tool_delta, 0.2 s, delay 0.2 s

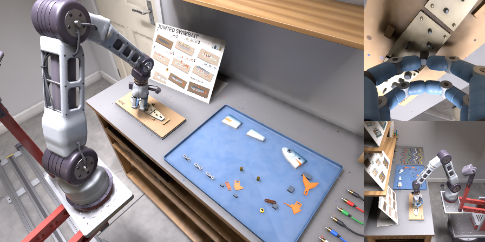R -270 764 849, -23 97 3, -12 0 -99, 6, tips 19 -11 131, 18 11 131, -18 6 129, -18 -5 129. Base. Camera 806, -7 72 69, 100 9 0

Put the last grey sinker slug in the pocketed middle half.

R502500507500500500494t500506496i500490494m500494496r500506496
